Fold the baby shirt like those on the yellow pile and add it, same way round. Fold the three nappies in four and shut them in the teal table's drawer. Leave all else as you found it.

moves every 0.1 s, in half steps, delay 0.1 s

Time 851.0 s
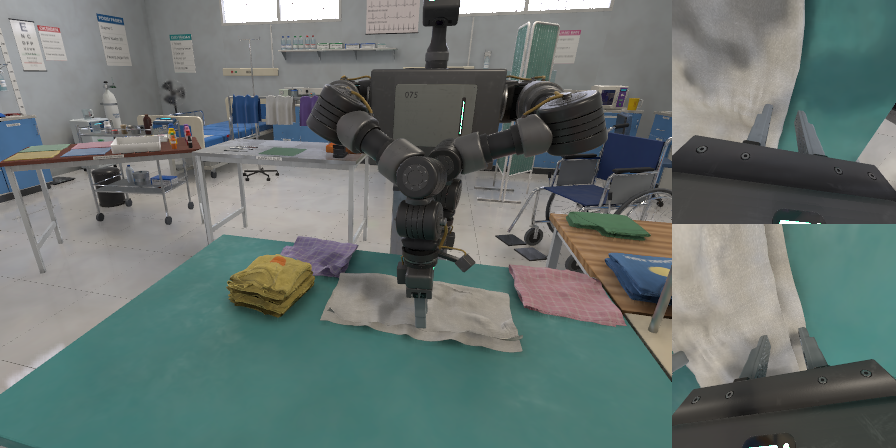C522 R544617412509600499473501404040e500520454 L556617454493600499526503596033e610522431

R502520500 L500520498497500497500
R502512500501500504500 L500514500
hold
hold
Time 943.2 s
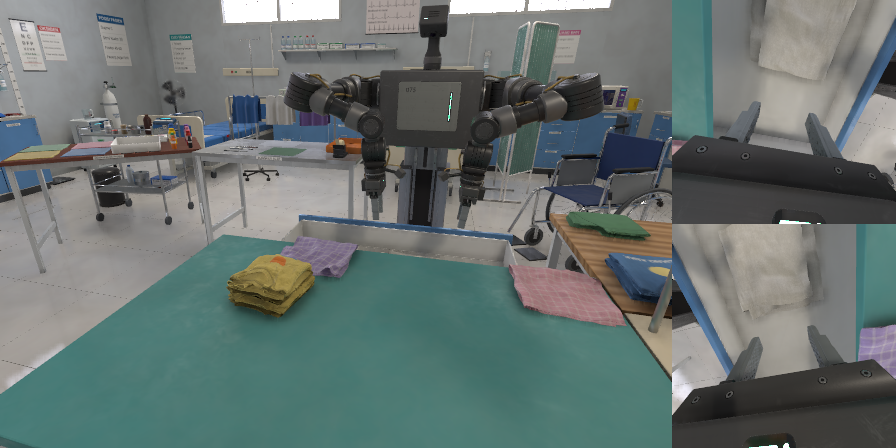C522 R533608539510599496473499404064e473512555 L597608521490599502527501596064e658513506

R438478422 L548478391497500499500e547474509
R436478418498500501505 L551480388497500499505e541480509
R438482417 L553482387e532484508
R439484419498502501503 L549482389497500499503e521488506
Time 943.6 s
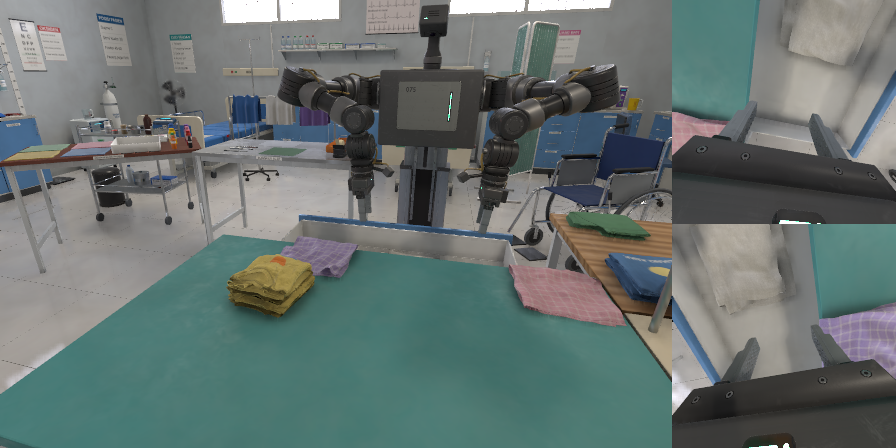C522 R522604524509599495473498404073e469508558 L606604500491600501527502596073e667509507

R440484423 L548484393e509490503
R444486428498500501503 L545488401497498497503e498490501
R454488438498500501500 L540488413
R461490446 L535490423
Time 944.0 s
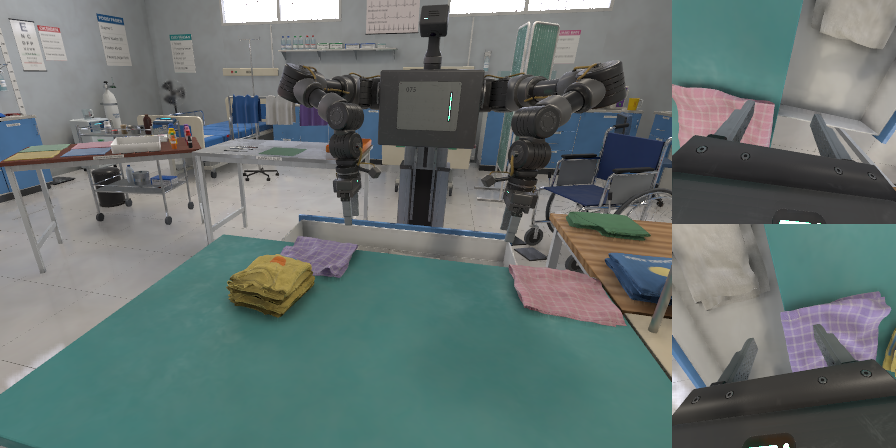C522 R510601510509599495473497404079e469507558 L615601480491600500527502596079e670507508

R468494456 L530492437497500499500
R474496467498500501500 L523496454
R485498482 L513498475
hold
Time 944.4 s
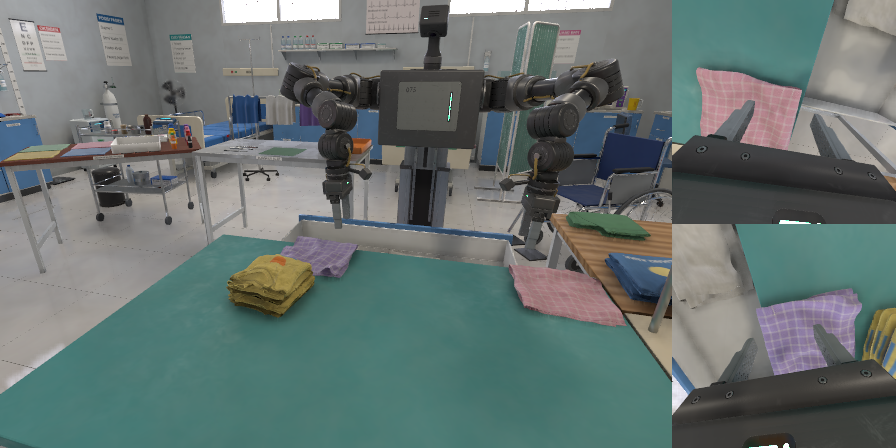C522 R504599501509599494473497404079e472507556 L621599468492600499527503596079e668506508

hold
hold
hold
hold
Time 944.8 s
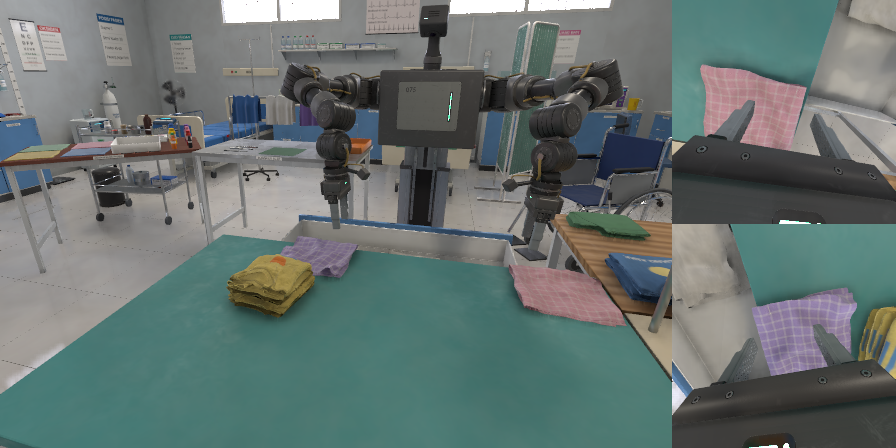C522 R503599500509599493473496404079e472507556 L622599467492600499527503596079e667506508

R500510500e502506499 L500510500e500508500
R500526500e504522499 L500526500e498524501
R501544502e502540499 L500544500e498542501
R500550500e500550500 L500550500e500550500
R500544500e500544500 L500544500e500546500
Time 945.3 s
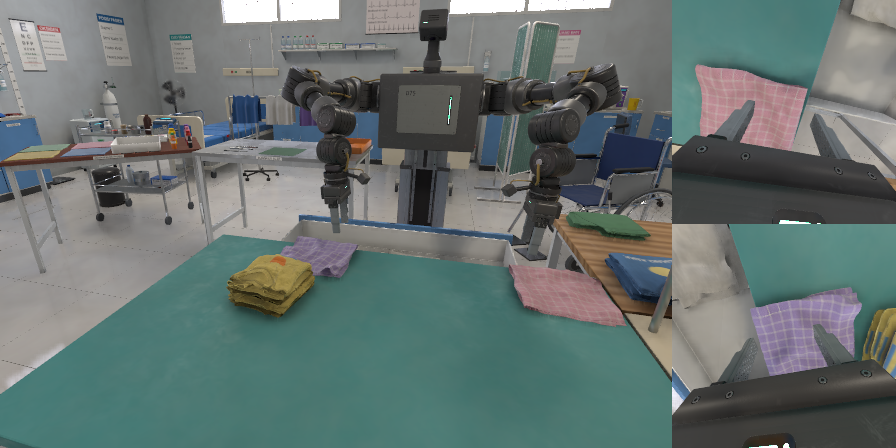C522 R503603500509599494473496404079e472510556 L622603467492600499527503596079e667510508

R500528500e500530500 L500528500e500530500
hold
hold
hold
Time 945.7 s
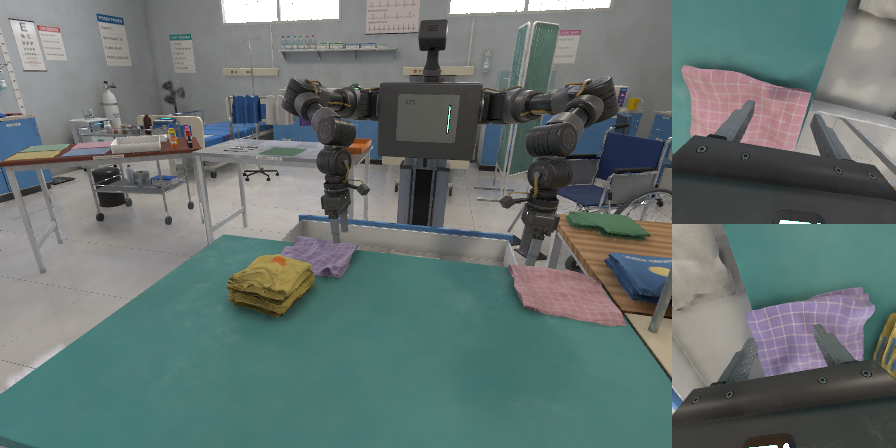C522 R503610500509599494473496404079e472516556 L622610466492600499527503596079e667516508

hold
hold
R501510496503500503500 L497510492501500497500
R503520491506500504500 L495518485503500495500
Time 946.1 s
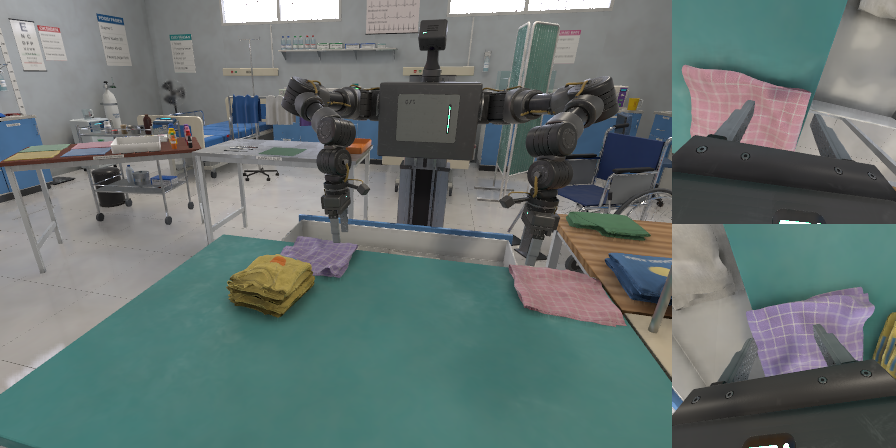C522 R503610500509599493473496404079e472516556 L622610466492600499527503596079e667516508

R504530486508500506500 L495528479504500492500
R503534484506500506500 L497532478
R501532489 L496534482503500495500
R500528494 L498530488
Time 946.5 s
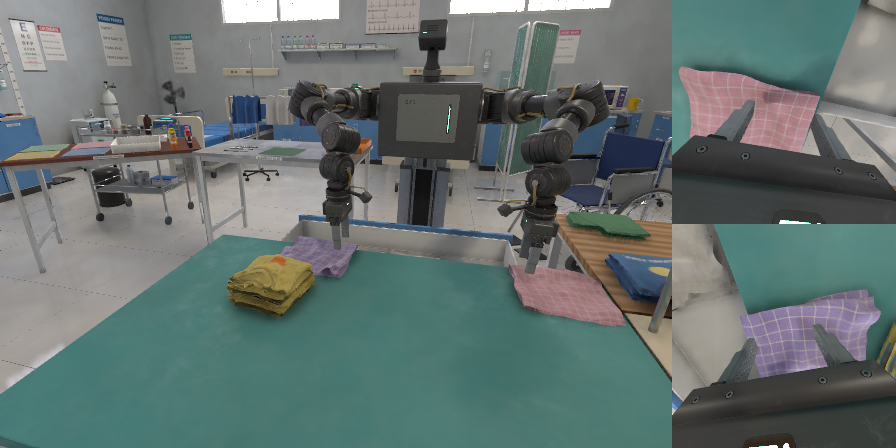C522 R504614498506600498473499404079e478520552 L621614463496600501527500596079e660520506

R501528497 L498528494
R499526496500500500500 L498526494
R501522496 L499522496
R499516498 L499518496
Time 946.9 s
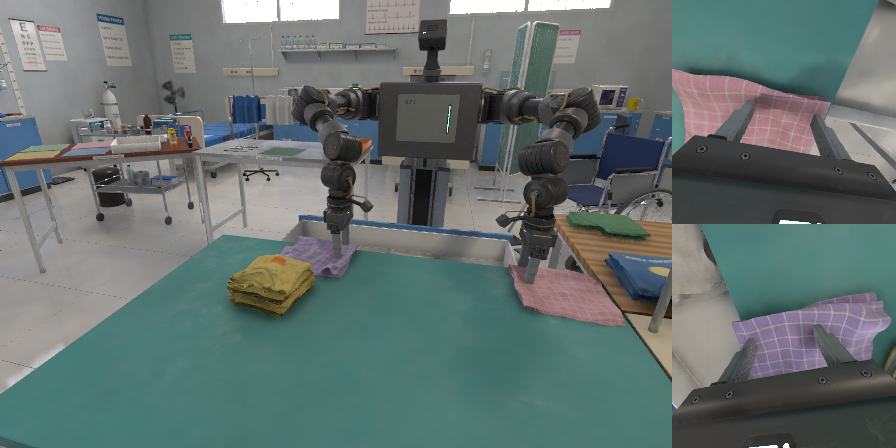C522 R504620497505600498473499404079e481523551 L620619461497600501527499596079e656524506

R500510500
hold
hold
hold
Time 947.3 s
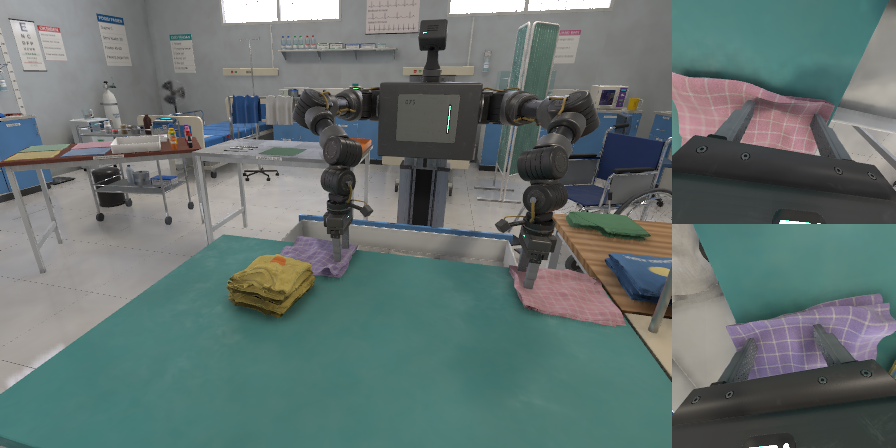C522 R504622496505600498473500404079e481525550 L620622461497600501527500596079e655525505

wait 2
R500500500 L500502500
hold
R500502500 L501504502
hold
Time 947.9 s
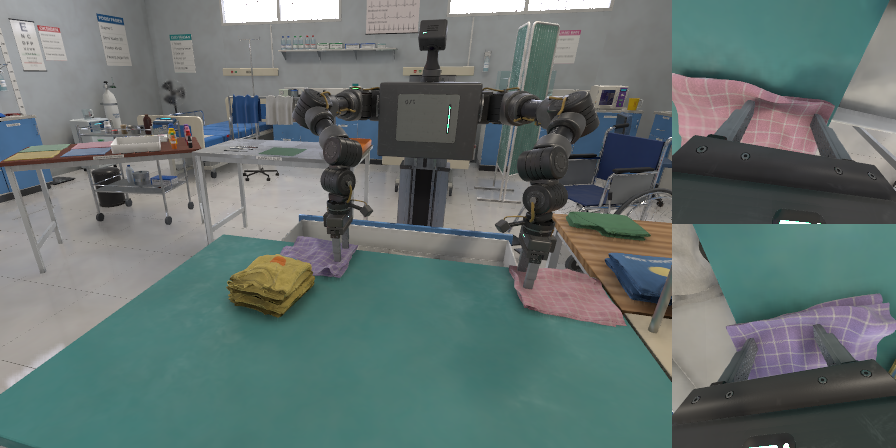C522 R504622496505600498473499404079e481525550 L620622461497600501527500596079e655526505

L500504500
R502500499 L498502501
R504502499 L494504502
R508502497 L489502504
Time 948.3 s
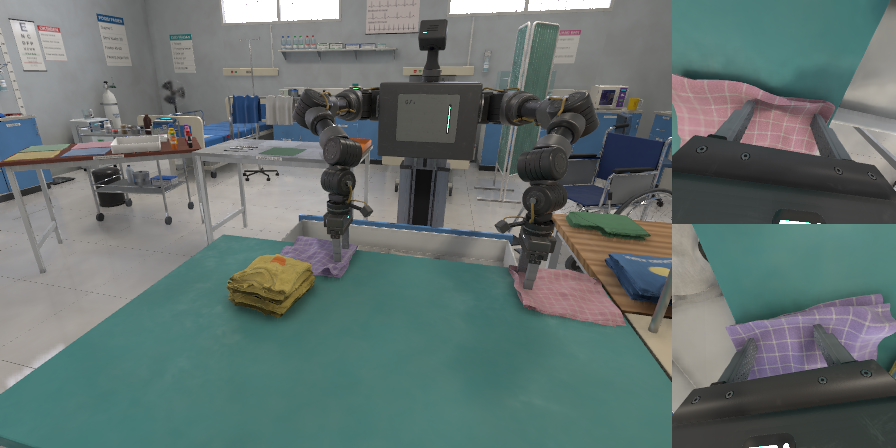C522 R504622496505600498473499404079e481525550 L620622461497600501527499596079e655526505

R509502497 L480502504499500503500
R513502496 L472500505
R517502494499500498500 L465500508501500504500
R521500493 L457502510
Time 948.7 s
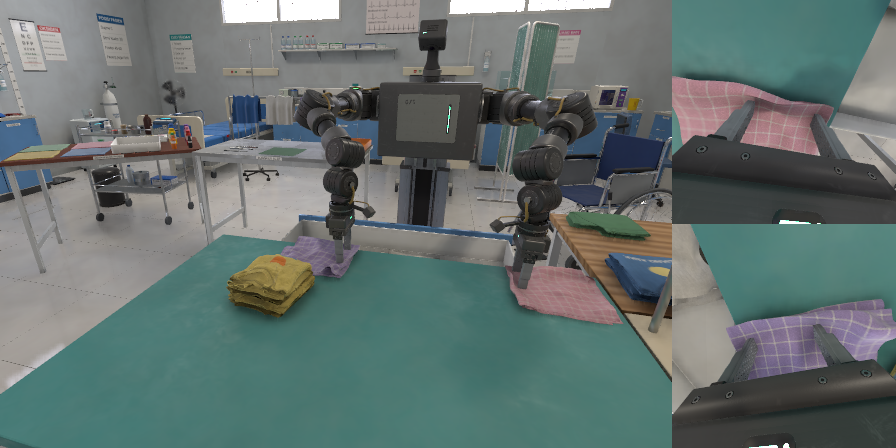C522 R506623496505600498473499404079e483526549 L616622462496600501527500596079e654526505

R523500492 L455502511501500502500
R525500492499500498500 L451500510499500503500
R527502491 L449498511499500504500
R527502491499500498500 L448500513
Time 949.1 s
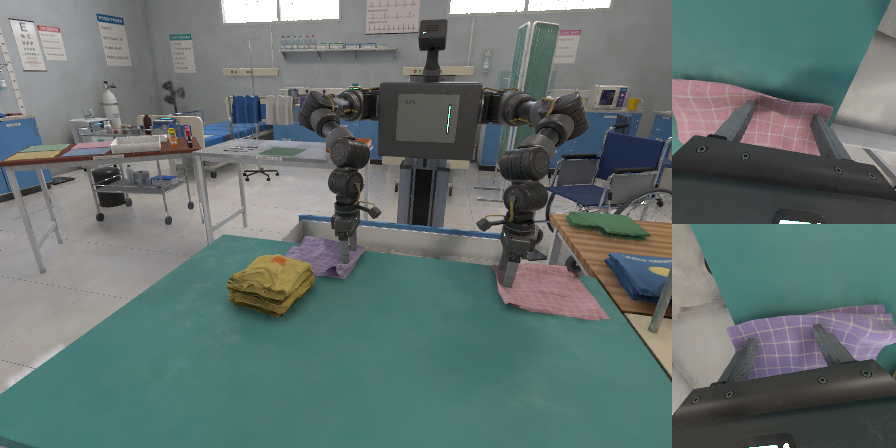C522 R510623494506600498473500404079e485526548 L608623464495600502527500596079e649527505

R527500491499500498500 L447500512501500504500
R527500491 L449498511
R524500490499500498500 L451498510501500504500
R522500490499500498500 L451500512
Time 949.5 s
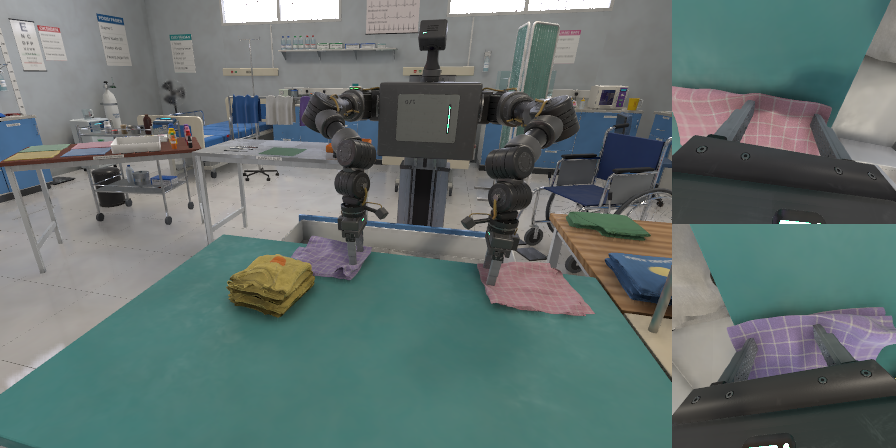C522 R515623492507600498473500404079e489527547 L598622466493600502527500596079e643528505

R522500490 L453500512
R524500490499500496500 L451498512501500502500
R523500488 L449500513501500504500
R523500486499500496500 L448502513
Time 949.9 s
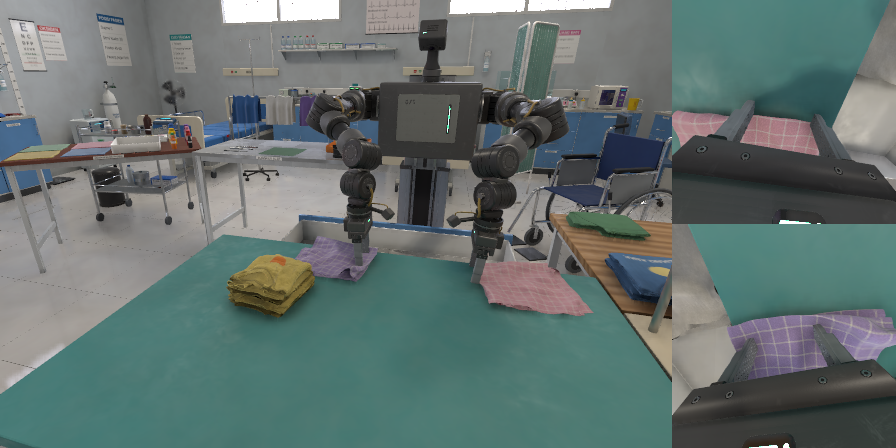C522 R519623491509600497473500404079e492528546 L589622468491600503527500596079e637529506

R527500485 L445504512499500504500
R527500485499500498500 L445502512
R525500485499500498500 L445502512
R523500486499500496500 L448502513501500502500
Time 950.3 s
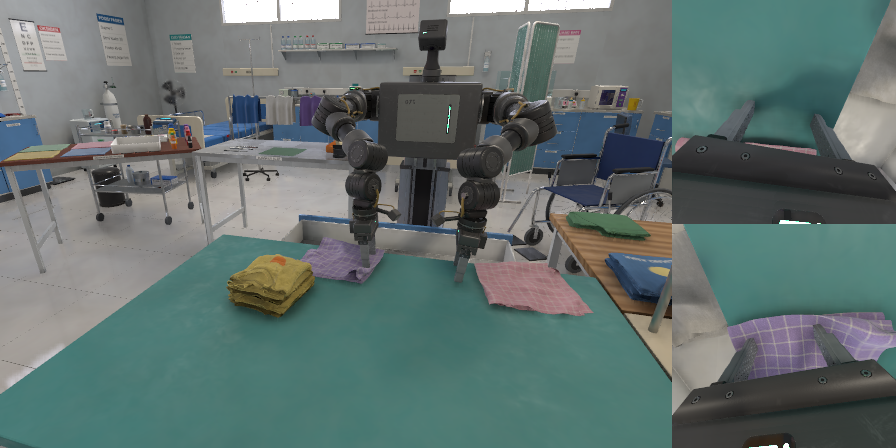C522 R524623488510599497473500404079e496529544 L579623470489599503527500596079e630531507

R520500485 L449504513
R518500485499500496500 L455504511501500504500
R519500487 L459504510
R514500491 L468502506
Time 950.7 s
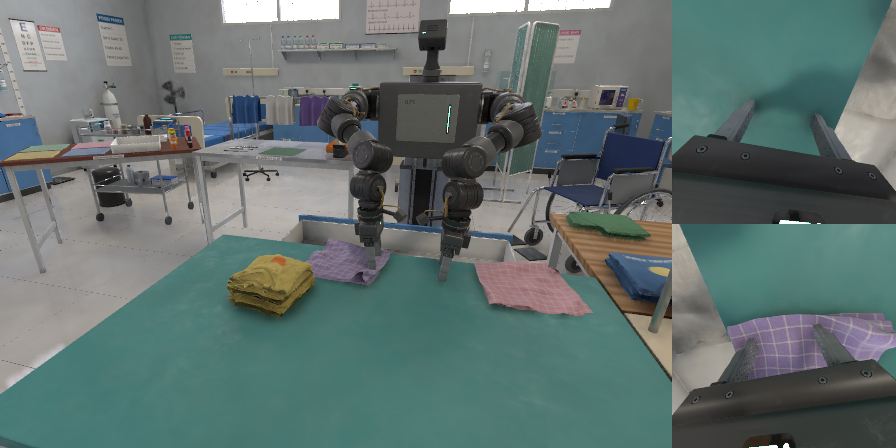C522 R528623485513599496473500404079e501530543 L570623473488599504527500596079e622532509

R512500492 L475502506
R504500494 L482502504
hold
R500500500 L496502501
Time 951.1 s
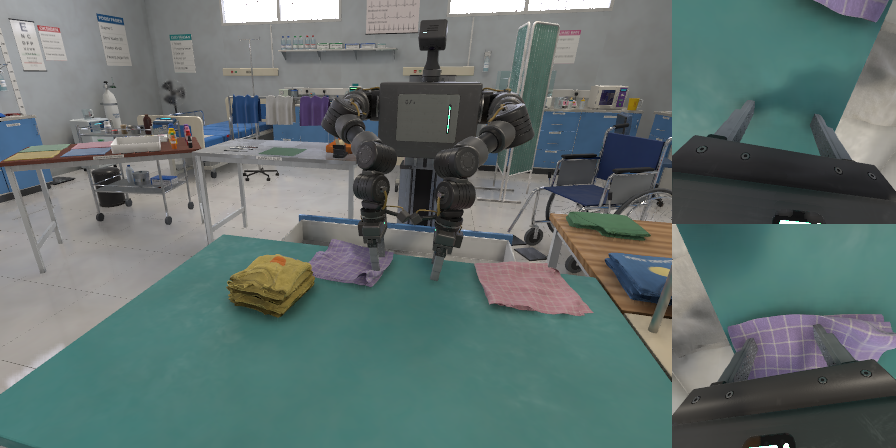C522 R530623484513599496473500404079e504531542 L566623474487599504527500596079e618533511

hold
hold
R500490500 L498492501
R498478501497500499497 L497480503499500503495
R499464503497500499496 L499464503
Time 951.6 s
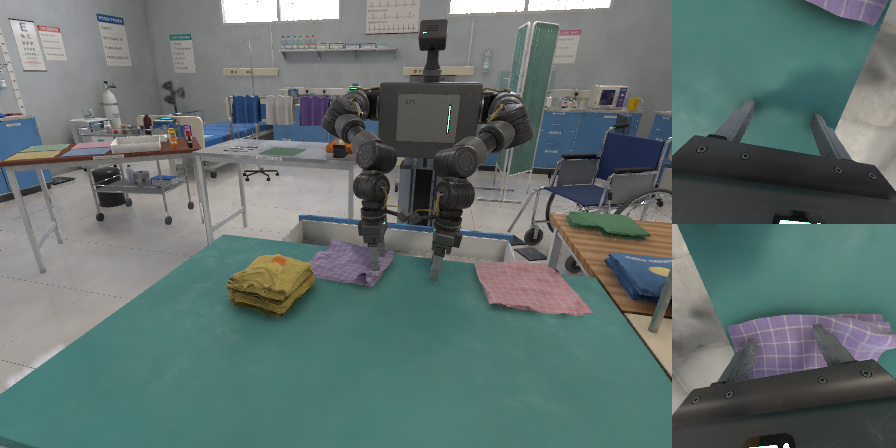C522 R530622484513599496473500404079e504531542 L565623474487599504527500596079e617533511

R497460505 L499456504498500501494
R498462507498500501500 L497458505
R494470508 L494468508498500501496
R487478511 L489476510
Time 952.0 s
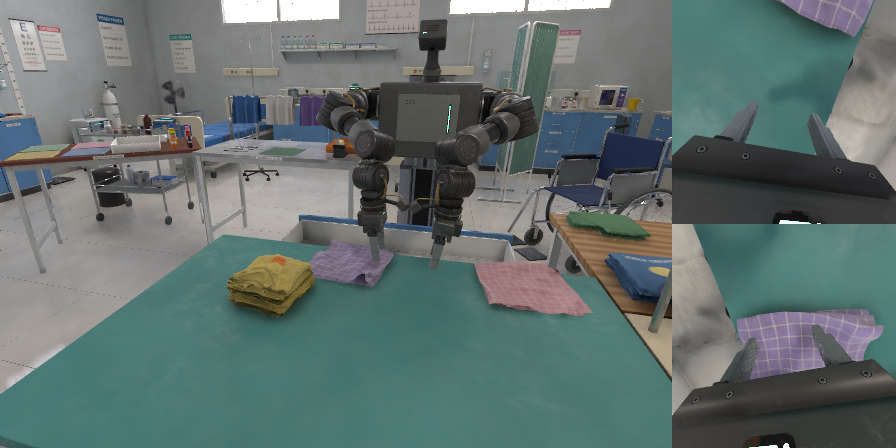C522 R529615485513599494473498404075e500526543 L565616475486599503527501596067e620528510

R480486517498502501493 L482484517498500501495
R469488527 L472488522498502501500
R460490537499504503494 L460490530499504503496
R448492547499504503500 L447490537497506503500
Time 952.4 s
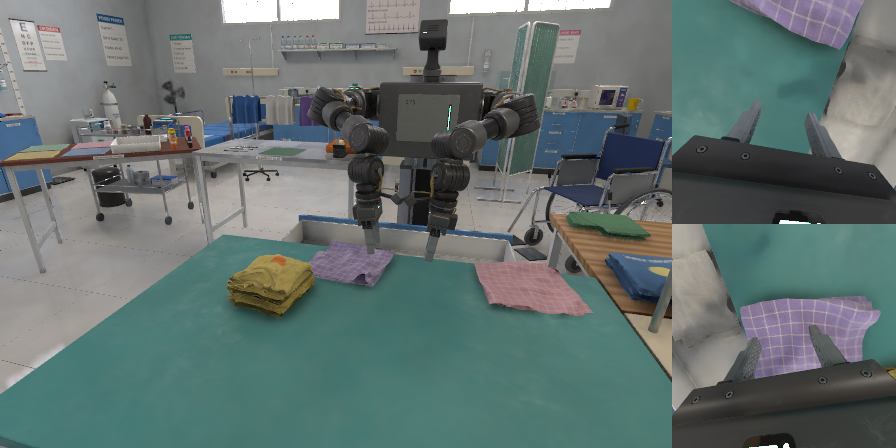C522 R525612488512599493472497404062e493523545 L561613478486599501527503596058e620526510

R443494551499506503494 L440492541497506503496
R439494552501506502500 L439492544497506503500
R438494553501506504495e434486537 L437492544499506504496
R441494550501506504500e441484537 L440494541499506503500
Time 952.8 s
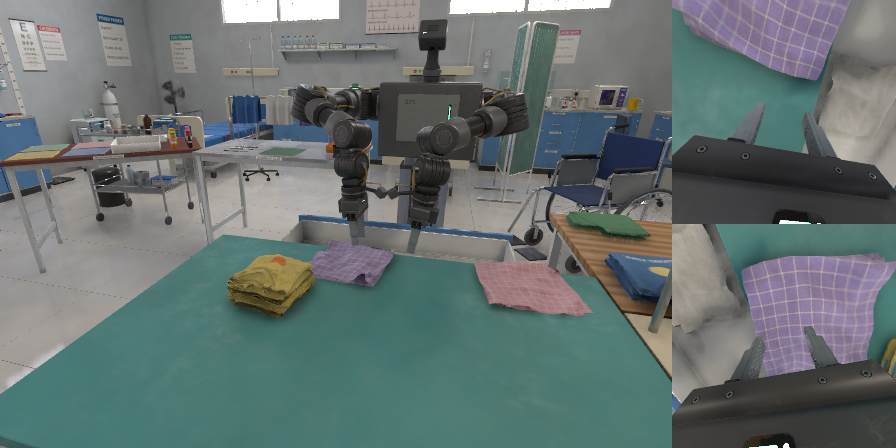C522 R514611497510599492468496405051e479521552 L550611485484599500531505595050e615526511

R448496545501506504497e448486534 L443496538499506503500
R458498537501504504500 L451496531
R465500529501504504500 L460498524499504503500
R477502518501504504500 L468504519
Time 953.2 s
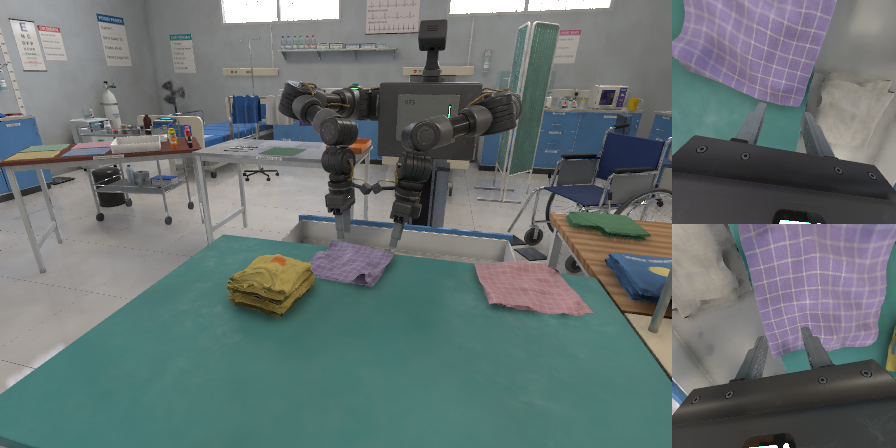C522 R505610505508599492465495406048e469519558 L540610492483598500534506594050e607526515

R484508510501504504500 L477510514498502501497
R491514505502502506500 L481516513499502498500
R491520505502502506500 L484520510
R493520504502502506500 L487520506499502498500
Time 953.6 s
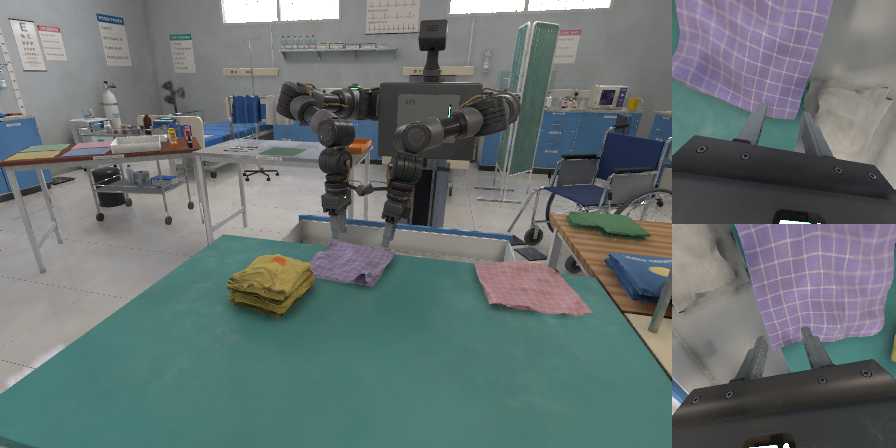C522 R502612507505600493463495407048e467519559 L535612495483599500536507593047e603527517

R495518504 L492516503
R499510503501500504500 L496510501
hold
hold
